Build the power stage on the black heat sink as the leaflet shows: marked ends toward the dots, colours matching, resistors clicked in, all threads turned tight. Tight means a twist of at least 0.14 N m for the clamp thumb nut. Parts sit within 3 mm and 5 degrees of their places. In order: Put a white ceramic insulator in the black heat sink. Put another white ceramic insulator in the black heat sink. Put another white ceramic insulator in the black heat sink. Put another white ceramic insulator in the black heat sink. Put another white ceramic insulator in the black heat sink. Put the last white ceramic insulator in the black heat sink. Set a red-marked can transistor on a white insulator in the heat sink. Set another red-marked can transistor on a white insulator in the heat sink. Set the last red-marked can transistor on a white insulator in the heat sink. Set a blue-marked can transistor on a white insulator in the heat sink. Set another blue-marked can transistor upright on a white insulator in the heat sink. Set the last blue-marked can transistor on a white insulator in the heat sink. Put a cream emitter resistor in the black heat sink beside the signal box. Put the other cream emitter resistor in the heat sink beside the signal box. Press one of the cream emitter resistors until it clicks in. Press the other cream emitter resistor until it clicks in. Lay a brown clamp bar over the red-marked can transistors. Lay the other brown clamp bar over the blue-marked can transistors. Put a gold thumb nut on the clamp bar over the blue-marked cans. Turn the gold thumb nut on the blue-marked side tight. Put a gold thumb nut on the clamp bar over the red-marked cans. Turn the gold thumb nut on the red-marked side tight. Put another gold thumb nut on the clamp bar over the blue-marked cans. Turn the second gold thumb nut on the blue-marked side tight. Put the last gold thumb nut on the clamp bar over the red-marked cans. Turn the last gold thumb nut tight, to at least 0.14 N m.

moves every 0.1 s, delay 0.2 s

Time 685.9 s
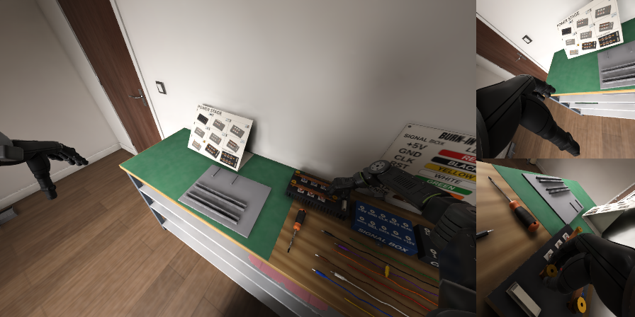C541 R606644355500600500406500534017t512522605i520552605m506551605r492534556l482533550e612574282 L406563311500600500513500401081t513510603i518411604m503410605r489410602l476412586e371543227

Rt501507498i500498499m500498499
R499499499500505500500t501506499
R499499499500523500500t501507499i499497499m500497499r500500498l501500498
R499499499500543500500t502509498i499496499r500500498e524482468
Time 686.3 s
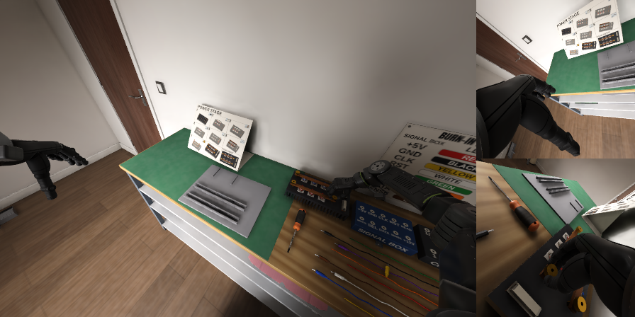C541 R606644355500600500406500535015t512525604i520552605m505551605r492534553l482533548e612574282 L406563311500600500513500401081t513510603i518411604m503410605r489410602l476412586e370543227

R500499498500555500500r500500498l501501498
R500499497501559500500t502511497i499495499m500496499r500500498l500500498
R499499498501554501500t502512496m500495498r499500498l500500498
R498499498502548501500i499493498r499500498l500500498
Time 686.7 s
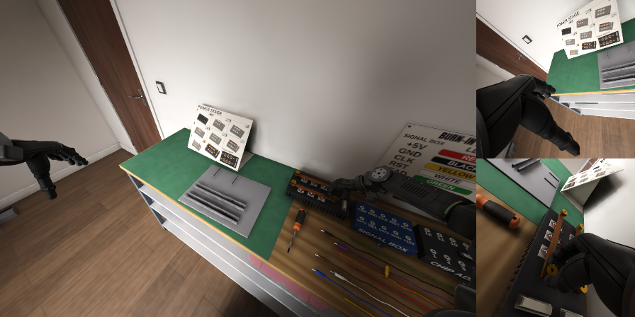C540 R606644355502600498439503579014t512526604i520552605m505551605r492534551l483533546e620568272 L406563311500600500513500401081t513510603i518411604m503410605r489410602l476412586e370543227

R497499499502544502500t502511497m499494497r500501498
R497499499502545501500r500501498l500501499
R497499499501549500500
R498499500502554499500
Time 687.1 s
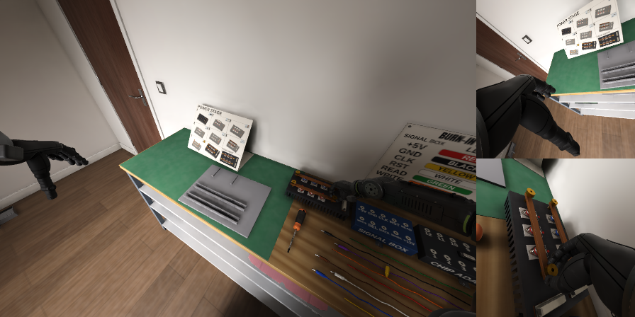C541 R606644354500600498489502599013t510526604i520552605m505552605r492534548l482533544e622564267 L406563311500600499513499401081t513510603i518411604m503410605r489410602l476412586e370543227

R498499500502560499500t505510497m500493497r500501499l500501499
R498499500502564499500
R499499500501566499500
R498498500501561498500
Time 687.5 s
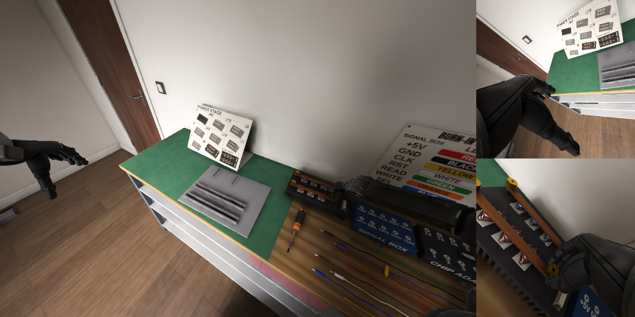C540 R605644355498600499553501585013t511527604i520552605m505552605r492535547l482535543e620567271 L406563311500600500513500401081t513510603i518411604m503410605r489410602l476412586e370543227

R498498500500542498500
hold
hold
hold
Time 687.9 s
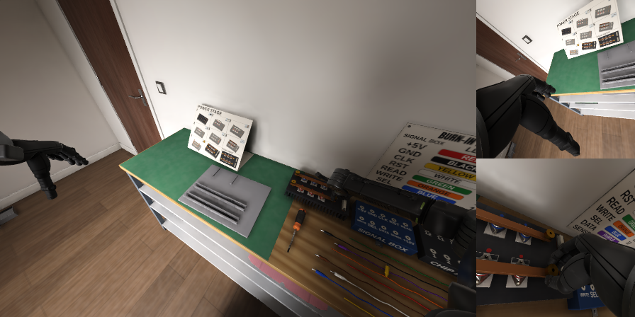C541 R606644354499600501589500546013t511526604i520552605m505552604r492535547l482535543e615573278 L406563311500600499513499401081t513510603i518411604m503410605r489410602l476412586e370543227

hold
R498499500500499499500t505510497i499494498m500494498
R498499500500496500500t502504499i500497499m500497499
R499499500499485500500t500499500i500501500m500500499
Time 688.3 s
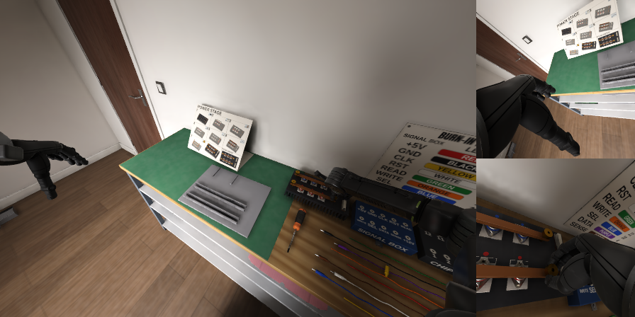C540 R605644355500600501590500544013t511526604i520552605m505552605r492535547l482535543e614573279 L406563311500600500513500401081t513510603i518411604m503410605r489410602l476412586e370543227

R499499500499472500500i500501500m500501500e510489488
R499499500499455499500t500498500i500502500m500501500
R500499499500442499500t500498500i500502500m500502500
R501499498500436500500t500497500i500503500m500502499
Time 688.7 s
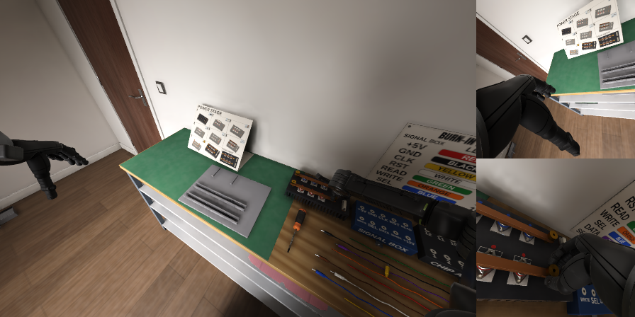C541 R605644355500600500574501567017t511525604i520554605m504554605r492535547l482535543e618570275 L406563311500600499513499401081t513510603i518411604m503410605r489410602l476412586e370543227

R501499497500436500500
R501499498501442501500m500501500
R502498500502449501500
R502498502502455500500
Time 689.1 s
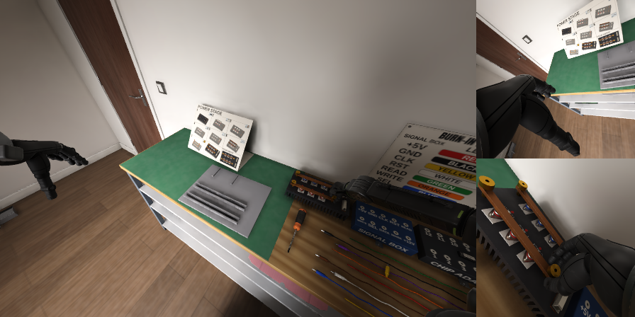C540 R605645354500600498510502599022t511522604i520557605m504557604r492535547l482535543e622565268 L406563311500600500513500401081t513510603i518411604m503410605r489410602l476412586e370543227

R502498501502456500500m500499500
R501498501501454500500
R499498500501451501500i500497499
R497498499501445501500
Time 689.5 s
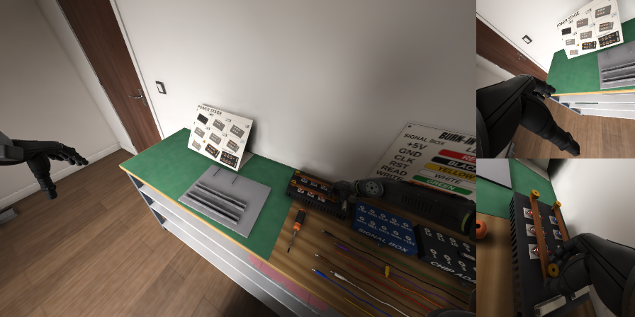C541 R606644355501600498459502591024t511522604i519560606m504556605r492535547l482535543e621566269 L406563311500600499513499401081t513510603i518411604m503410605r489410602l476412586e370543227

R496498498501438502500i501494499
R494497495501444502500i502493499
R493497493500462502500i503492499
Ri504492499
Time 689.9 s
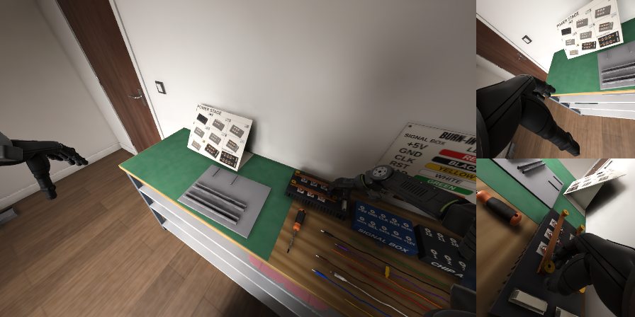C541 R606644355501600501413500549024t511522604i516560605m504556605r492535547l482535543e613573278 L406563311500600499513499401081t513510603i518411604m503410605r489410602l476412586e369543225

hold
Rt501500500i501501500m500501500r500500501l500500501
hold
R500502501i500503500
